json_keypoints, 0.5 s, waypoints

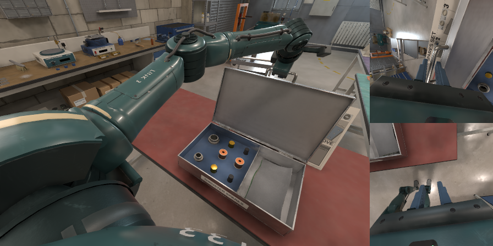R 315 -223 237, 17 3 -98, 18 -98 0, 30. L 765 171 397, 72 7 -69, -68 -5 -73, 20. Base. Head 43 40. Camera 92 58 618, 56 52 -64, 68 -73 0
{"right": {"points": [293.7, -226.8, 355.1, 310.0, -198.2, 237.0, 319.1, -247.6, 236.9]}, "left": {"points": [678.2, 162.5, 479.3, 751.4, 169.7, 382.3, 778.9, 171.8, 411.6]}, "base": [0.0, 0.0, 0.000], "head": [0.751, 0.699]}

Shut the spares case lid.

{"right": {"points": [293.6, -226.9, 355.0, 309.9, -198.2, 236.9, 319.0, -247.7, 236.9]}, "left": {"points": [682.9, 162.8, 473.9, 756.1, 170.0, 377.0, 783.6, 172.0, 406.3]}, "base": [0.1, 0.1, 0.000], "head": [0.750, 0.699]}
